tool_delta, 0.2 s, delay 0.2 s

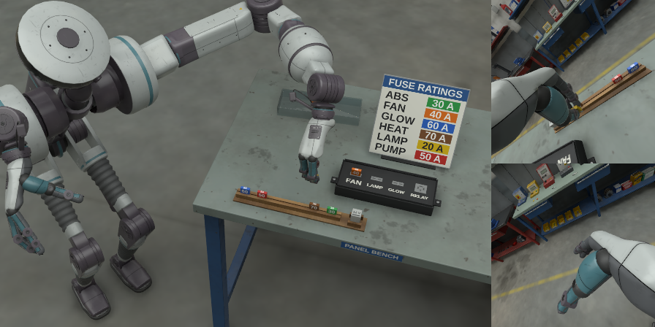R -441 1163 946, 76 59 -27, -56 37 -74, 119, tips 21 -14 152, 30 130 154, 6 130 155. L 184 1380 1300, 12 99 -9, 31 5 95, 3, tips 21 -45 153, 34 -68 155, 9 -69 154. Base. Camera 1494, -1 72 70, 100 1 0

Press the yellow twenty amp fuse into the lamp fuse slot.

R500500500t500500500 L420549510500499500497t502480493i497511496m499510496 B500500500
